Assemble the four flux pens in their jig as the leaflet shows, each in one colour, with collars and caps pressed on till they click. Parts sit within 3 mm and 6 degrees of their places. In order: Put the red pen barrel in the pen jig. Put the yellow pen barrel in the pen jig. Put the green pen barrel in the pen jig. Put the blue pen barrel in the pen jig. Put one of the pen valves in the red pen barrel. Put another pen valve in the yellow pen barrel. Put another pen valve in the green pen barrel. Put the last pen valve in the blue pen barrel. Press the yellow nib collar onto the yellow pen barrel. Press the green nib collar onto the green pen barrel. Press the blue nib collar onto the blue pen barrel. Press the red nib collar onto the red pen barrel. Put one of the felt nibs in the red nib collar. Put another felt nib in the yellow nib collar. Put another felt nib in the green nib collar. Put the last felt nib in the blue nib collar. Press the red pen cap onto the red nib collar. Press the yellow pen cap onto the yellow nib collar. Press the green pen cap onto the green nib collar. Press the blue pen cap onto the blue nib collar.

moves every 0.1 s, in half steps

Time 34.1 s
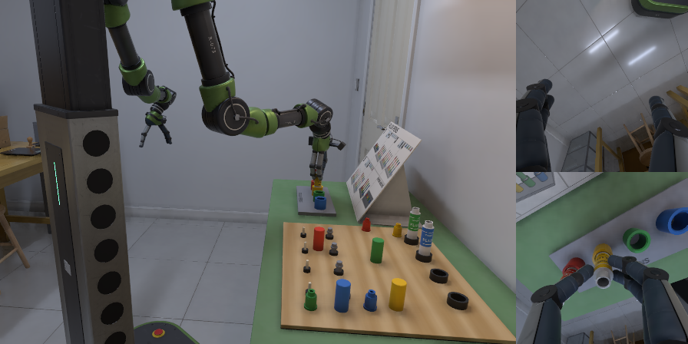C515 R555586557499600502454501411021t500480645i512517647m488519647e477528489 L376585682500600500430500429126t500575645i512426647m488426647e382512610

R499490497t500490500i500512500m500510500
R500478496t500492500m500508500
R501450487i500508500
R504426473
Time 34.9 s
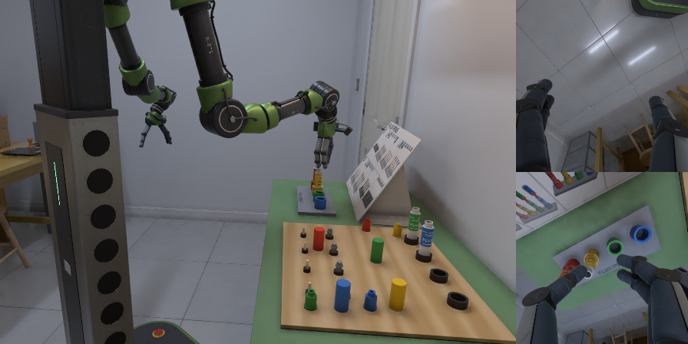C515 R557571544499600502454501411040t500471645i512528647m488528647e475529485 L376585682500600500430500429126t500575645i512426647m488426647e382512610

R535476361
R541484359497500501500
R547486361
R552488364
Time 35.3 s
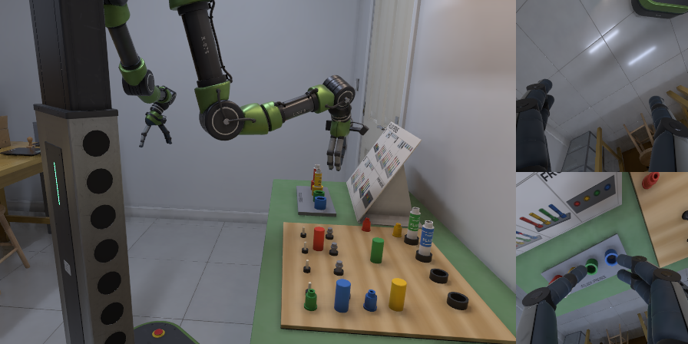C515 R564568522499600502454501411040t500471645i512528647m488528647e475530480 L376585682500600500430500429126t500575645i512426647m488426647e382512610

R560488366
R565488369
R572488373498500499500
R579488377
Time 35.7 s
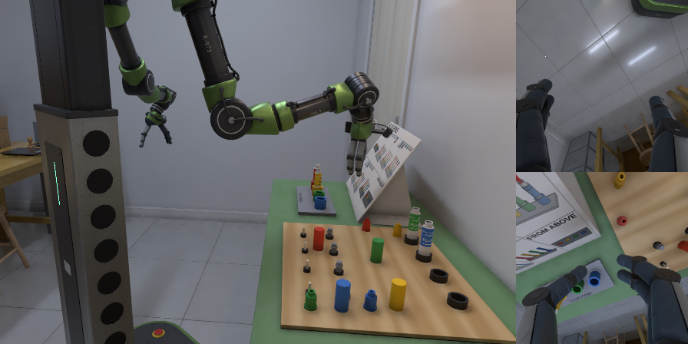C515 R574566501499600501454501411040t500471645i512528647m488528647e483528477 L376585682500600500430500429126t500575645i512426647m488426647e382512610

R586488381
R591492384
R593500388498500499500
R594512395
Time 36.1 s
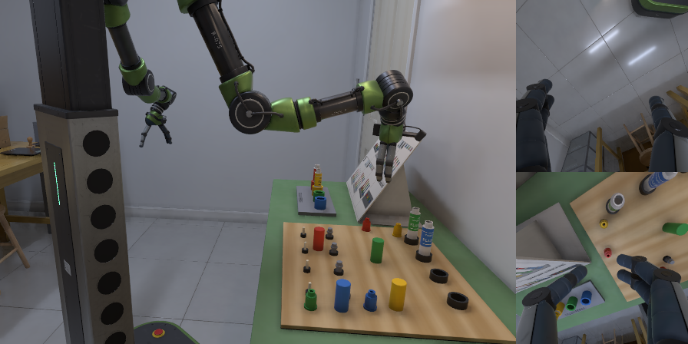C515 R589565482499600501454501411040t500471645i512528647m488528647e496523471 L376585682500600500430500429126t500575645i512426647m488426647e382512610

R585534406
R571552421
R547556447
R526550471
